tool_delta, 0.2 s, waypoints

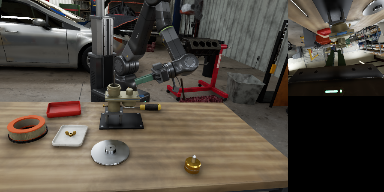R -7 264 783, -92 34 -17, 14 -11 -98, 10. Base. Camera 439, 3 39 92, 100 -7 0

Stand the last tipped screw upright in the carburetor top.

R516499504486486482490 B500500500
